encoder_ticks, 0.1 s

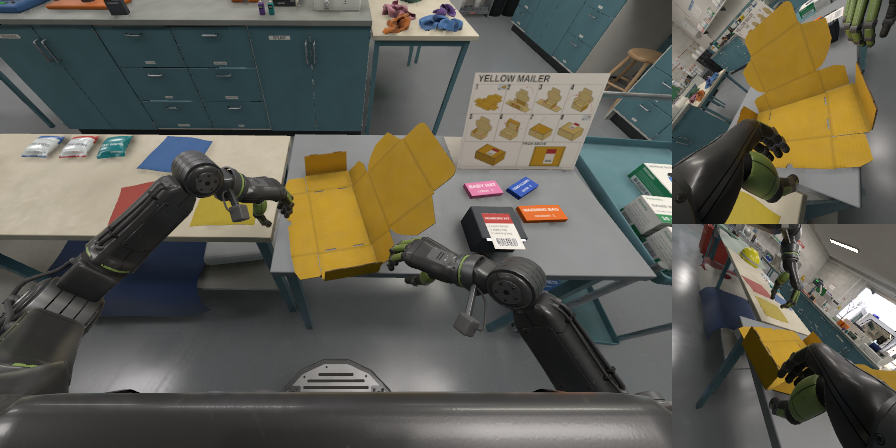R joints -13 37 -5 135 54 -59 -20, 340 -148 903, 18 23 -96, 63 72 29, 30, tips 15 24 125, 21 69 126, 4 69 126, -13 70 122, -28 71 109. L joints 38 42 -40 108 62 -72 -7, 473 146 932, 0 0 -100, -63 78 0, 34, tips 15 -23 124, 21 -71 125, 5 -71 125, -13 -72 122, -28 -74 109. Torso joints 469. Base. Head 0 54. Camera 95 0 1428, 59 0 -81, 0 -100 0
1896,2469,1987,3579,2668,1377,1822,30,15,24,125,21,69,126,4,69,126,-13,70,122,-28,71,109,2483,2521,1597,3277,2750,1232,1971,34,15,-23,124,21,-71,125,5,-71,125,-13,-72,122,-28,-74,109,469,0,0,2048,2047,2663

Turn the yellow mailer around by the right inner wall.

1916,2367,1923,3611,2487,1324,1930,23,15,28,124,21,66,125,4,68,126,-13,67,122,-28,70,109,2483,2521,1597,3275,2749,1233,1970,34,15,-23,124,21,-71,125,5,-71,125,-13,-72,122,-28,-74,109,470,0,0,2048,2047,2663
